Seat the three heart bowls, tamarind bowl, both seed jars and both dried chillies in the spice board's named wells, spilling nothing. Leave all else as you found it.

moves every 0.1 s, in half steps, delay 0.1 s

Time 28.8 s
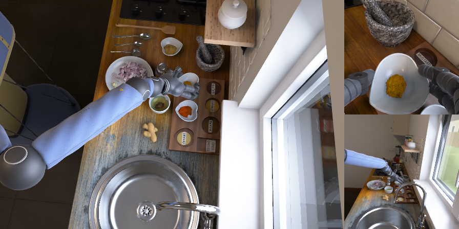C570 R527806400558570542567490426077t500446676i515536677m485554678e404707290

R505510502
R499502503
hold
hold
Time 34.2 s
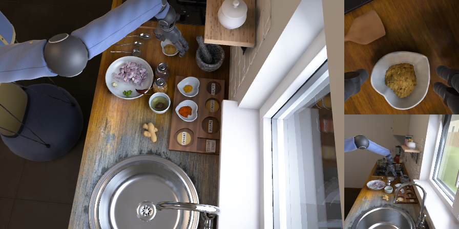C570 R508817456510598514582500442110t500433676i515566678m485566678e428696367

Rt500492500i500496500m500489500
Rt500493500i500500499m500500499
R497498503t500499501i500499500m500500499
Rt500507501i500496500m500498500
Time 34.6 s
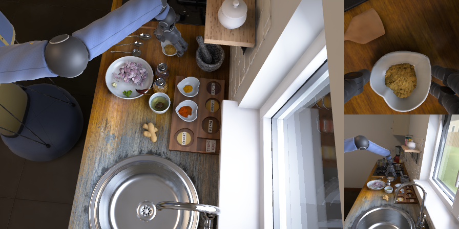C570 R508819455510598514582500442097t500436677i515557678m485553678e428696367

Rt500514500i500489500m500491500
Rm500490500
Rt500511500i500490500m500490500
Rt500510500
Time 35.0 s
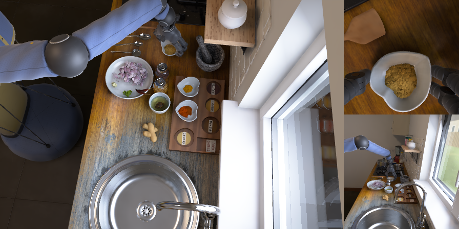C570 R508819456510598514582500442092t500440677i515555678m485553678e428696367

hold
hold
hold
R498488501500502500500
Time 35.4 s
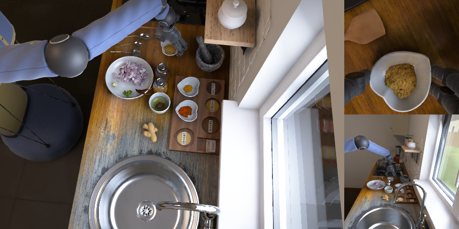C570 R508819456510598514582500442091t500440677i515555678m485553678e428696367

R498478501500506500500
R499458503500512500500
R496440502500518500500
R494424492498526501500
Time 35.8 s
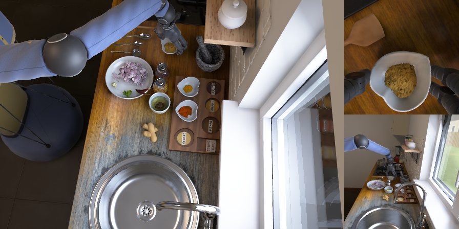C570 R508813456511598514578500437091t500440677i515555678m485553678e427694367

R491418480498534501500
R487424462500544500500
R483440444499550498500
R479460428498552501500
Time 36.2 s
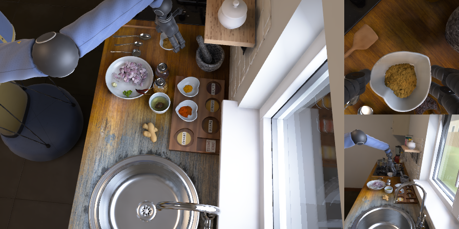C570 R507799451514598511561500421091t500440677i515555678m485553678e424686362

R475476419498554501500
R472486414498554501500
R473490411498554501500
R476492412498554501500
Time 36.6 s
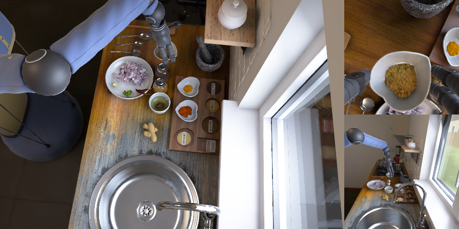C570 R501793431517598503522500402091t500440677i515555678m485553678e421683347

R477494414500554500500e486498445
R479498415498554501500e480478461
R482498416498554501500e481480467
R485500419498554501500e485496463
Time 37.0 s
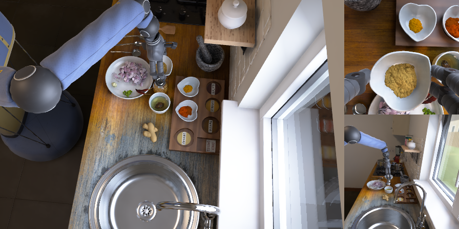C570 R497793412517598497482500402091t500440677i515555678m485553678e417681335

R489502417498556501500e485494467
R491504416498556501500e485486476
R492502420497554499500e488496474
R493502422497554499500e493510470
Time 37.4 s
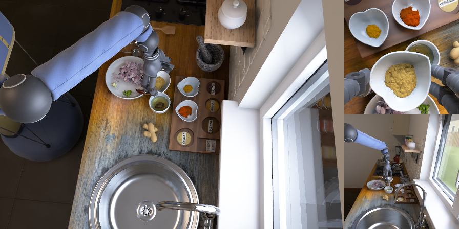C570 R495794394514599490444500417091t500440677i515555678m485553678e413678327

R496508423498554501500e492504477
R498510422498554501500e492494486
R499506424497554499500e492500482
R497506425497554499500e497518473
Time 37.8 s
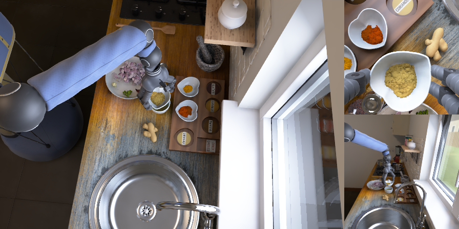C570 R494796377509599485416500446091t500440677i515555678m485553678e410677321

R499508424500554500500e498522472
R505510428500554500500e498506490
R510508434497554499500e502502504
R518506443497554499500e511518506
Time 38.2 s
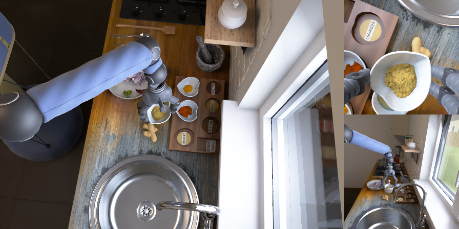C570 R494798362503599484402500478091t500440677i515555678m485553678e409678316

R525506449497554499500e518532505
R535508456498554501500e524534520
R543508463497554499500e530524541
R551506473497554499500e533526553
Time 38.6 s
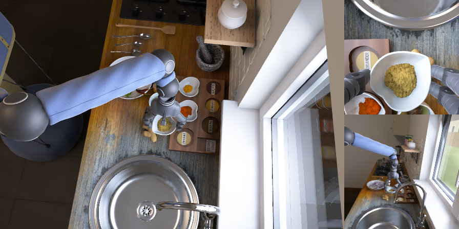C570 R501801349495598483403499524091t500440677i515555678m485553678e411682317

R556506479499554498500e540544554
R559508480499554498500e543554562
R557512481497552499500e543552577
R551518486497546499500e541556576
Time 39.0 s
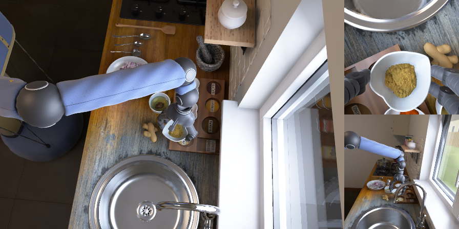C570 R513803344489598486420499560091t500440677i515555678m485553678e418689328

R541522493499538498500
R524522496498524496500
R513514499497514497500
R503504501
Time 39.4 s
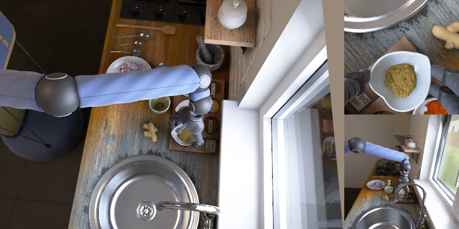C570 R521809342486598489437500578091t500440677i515555678m485553678e425699339

hold
hold
hold
R496498502
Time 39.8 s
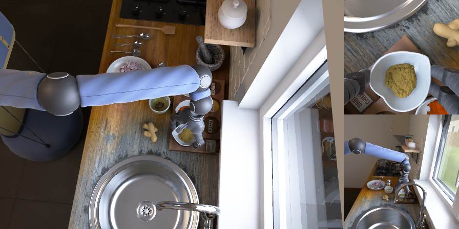C570 R522809342486598489438500578091t500440677i515555678m485553678e425700340

hold
R495496502
hold
hold
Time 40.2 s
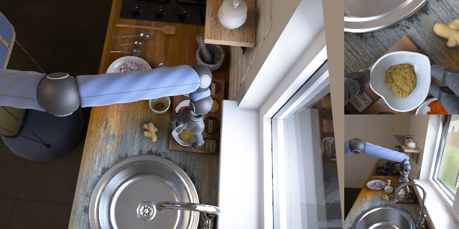C570 R522809342486598488438501578091t500440677i515555678m485553678e425700340

R496496502
R496498502
R497502503
R497506503
R497510503
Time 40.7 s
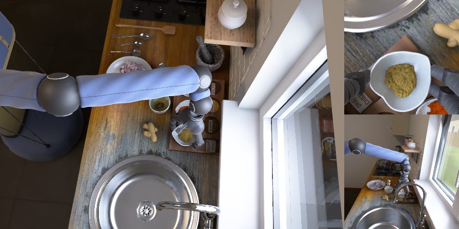C570 R522810342486598488438501578091t500440677i515555678m485553678e425700340

R495516504502502499500
R495520504
R496520502500500500500t500508500i500493500m500494500
R497514503t500503500i500498500m500498500
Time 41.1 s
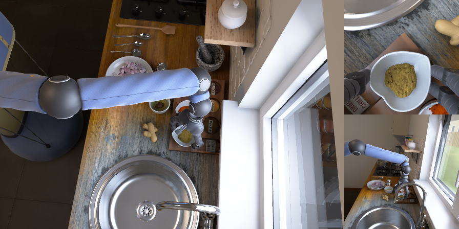C570 R522814342486598489438500579091t500440677i515555678m485553678e426703339

R497508503t500499500i500501500m500501500
R496498502t500498500i500502500m500502500
Rt500497500i500503500m500503500
Rt500496500i500504500m500504500
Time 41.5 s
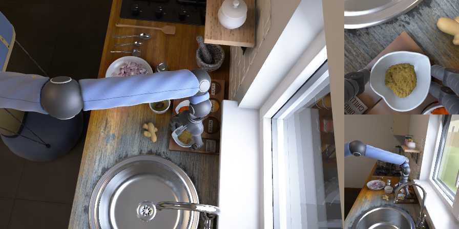C570 R522816342486598489438500579095t500438677i515556678m485555678e426704339

Rt500494500i500508500m500511500
Rt500497500i500506500m500508500
Rt500500499
Rt500502500
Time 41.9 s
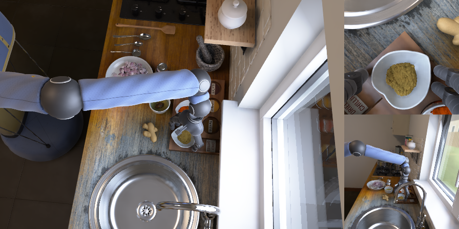C570 R522816342486598489438500579107t500433677i515563678m485563678e426704339

hold
hold
R496486502
R496472502500498500500t500499500i500501500m500501500
R491454504498490501500
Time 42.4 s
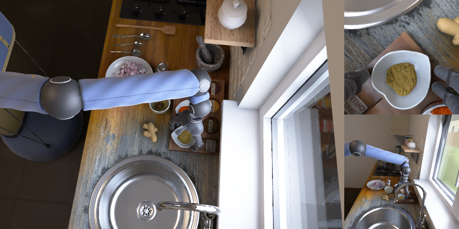C570 R522815342486598489438500579106t500435677i515564678m485564678e426704339

R480446509498482501500
R462450517495472504500
R444462521494462505500
R432476529492452506500e474438486
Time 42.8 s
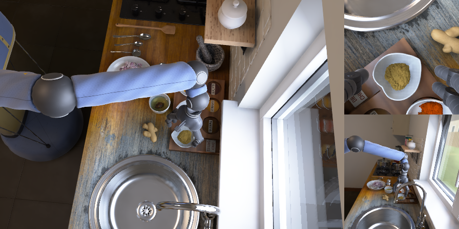C570 R518806344487598486429501570108t500434677i515564678m485564678e423694337

R424486532490446507500
R428490539485444507500
R437492546485446505500
R449496552483448506500
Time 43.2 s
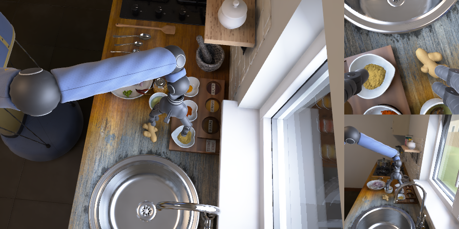C570 R504802350492596473408502538108t500434677i515564678m485564678e416680333

R459500556480448505500
R474500564474450501500
R482502567473452499500
R486504572472452497500e509482599
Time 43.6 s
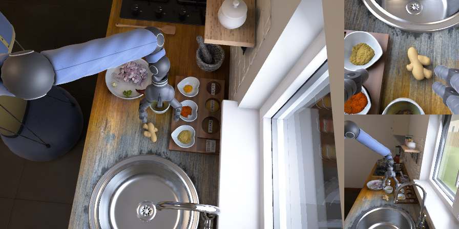C570 R496802359501592460400503505108t500434677i515564678m485564678e415672343

R490504570472454495500
R491504568474456496500
R492506561477462497500
R496502544483472497500
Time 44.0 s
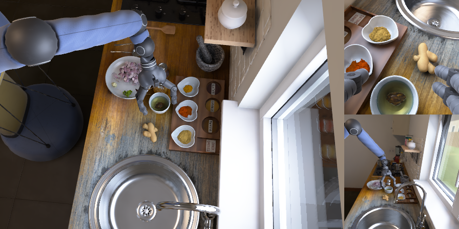C570 R494804375522580444406502466108t500434677i515564678m485564678e416667362

R497500528488482499500
R497498512
hold
hold
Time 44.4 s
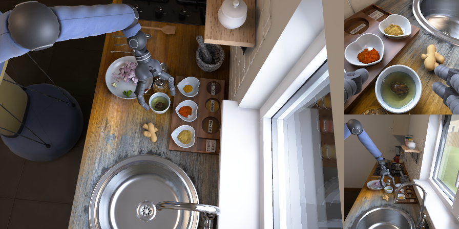C570 R494805381531575441412499453108t500434677i515564678m485564678e416667371

hold
hold
hold
R499496503
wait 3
R499504503
R500512504499502498500
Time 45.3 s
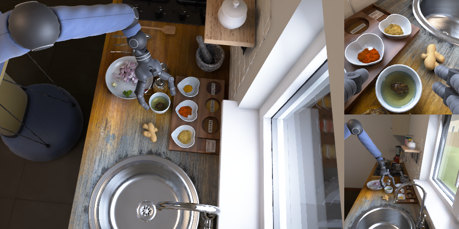C570 R494805381531575441412500453108t500434677i515564678m485564678e416667371

R501524506
R501534506499504498500
R500540504
R499538503t500505500i500497500m500496500
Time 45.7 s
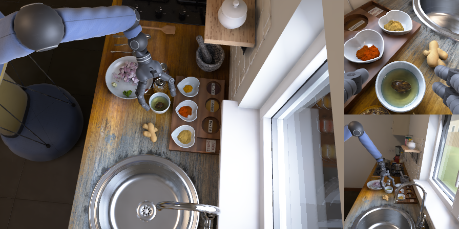C570 R494810382531574440411500454108t500434677i515564678m485564678e418671373

R497528503t500513500i500489500m500489500
R497516503i500489500m500489500e509518509
R497504503i500489500m500488500
Rt500504500i500488500m500488500
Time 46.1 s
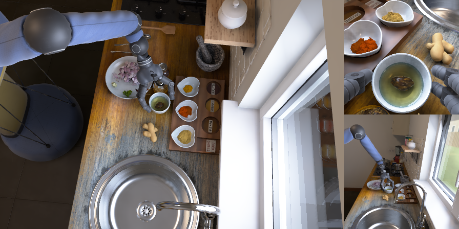C570 R495817382530574440411500455090t500444677i515557678m485556678e421676375

Rt500491500i500501500m500488500
Rt500496500i500499500m500500499
Rt500504500i500498500m500499500
Rt500514499i500492499m500499499
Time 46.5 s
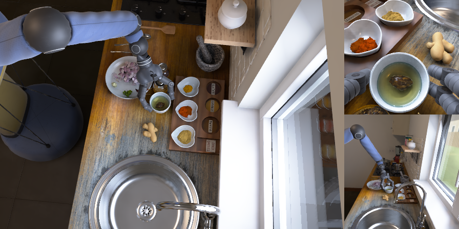C570 R494817382531574440411500455089t500439677i515553678m485548678e421676375

Rt500511499i500492499m500494499
R498492501t500511499i500488499m500488499
R498486501t500511500i500487499m500486499
R499476503i500487499
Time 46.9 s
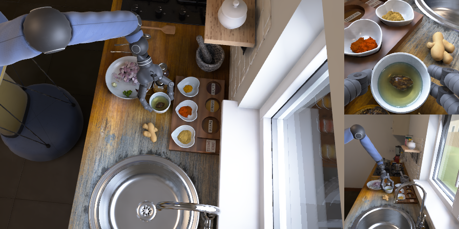C570 R495817382530574440411500455084t500444676i515551678m485550678e421676375

R499466503
R503454501i500489499
R509448496500496500500
R518448492500492500500
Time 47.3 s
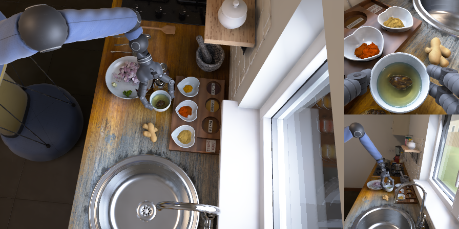C570 R495810382531574440411500455083t500443677i515550678m485548678e419672374

R527452486500490500500
R536464482500486500500e490484483
R547472479500482500500e495492474
R557482475500478500500e505514443
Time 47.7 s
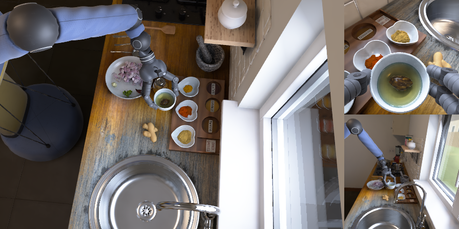C570 R501801379535574443415500448083t500443677i515550678m485548678e415666369

R565490469500474500500e514540410
R571498463500472500500e517556396
R575498462501472497500e514562390
R574498464501470497500e511564392
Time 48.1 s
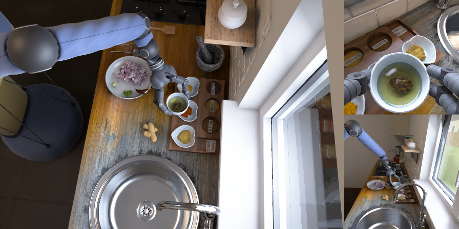C570 R515799372544575450425499434083t500443677i515550678m485548678e417671354

R572498465499470498500e506568396
R572496465499470498500e501572401
R572498465501472497500e499576406
R567500468501474497500e499566424
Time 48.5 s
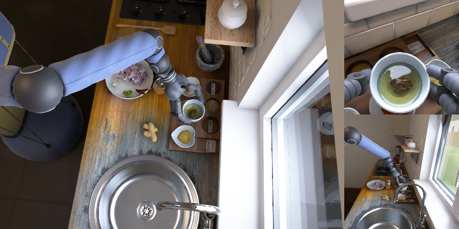C570 R531800365553574460440499420083t500443677i515550678m485548678e418684333

R558504472501478497500e499562439
R547512479501482497500e501554458
R539520485502488499500
R530524489502492499500
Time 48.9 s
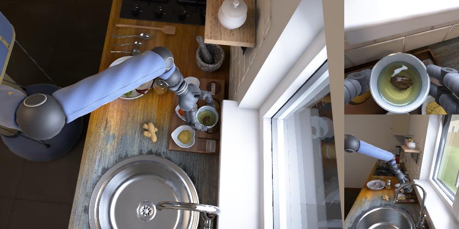C570 R544801358559574469453500412083t500443677i515550678m485548678e417695320

R519522494
R509516496499498498500
R504508500
hold
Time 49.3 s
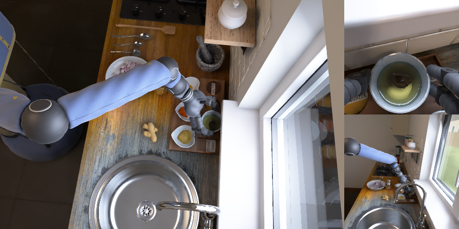C570 R549806355560575471456500410083t500443677i515550678m485548678e418699320

hold
hold
R499498503
R501504506
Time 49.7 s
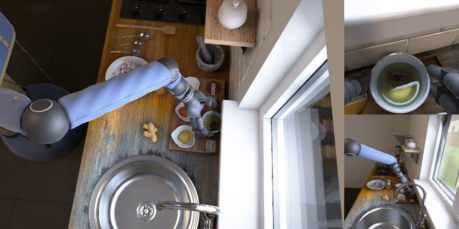C570 R550807355560574471457500410083t500443677i515550678m485548678e418700320

R500510509
R498514510
R499516507
R497518503t500510499i500492499m500492499
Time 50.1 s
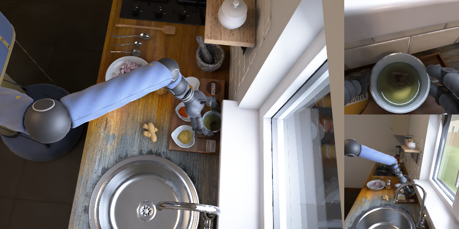C570 R550810356560574471457500410083t500443677i515550678m485548678e419702321

R496514502t500503500i500497500m500497500
R496508502t500499500i500501500m500501500
R499500503t500498500i500502500m500502500
Rt500497500i500503500m500503500
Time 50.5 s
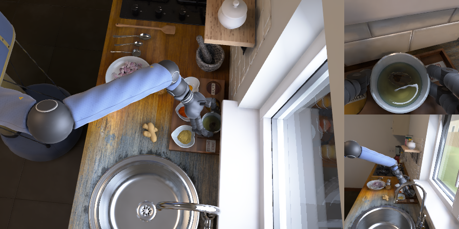C570 R550814357560574471457500410085t500442677i515550678m485549678e420704321

Rt500496500i500504500m500504500
R497494503t500491500i500512500m500515500
Rt500494500m500513500
Rt500497500m500509500
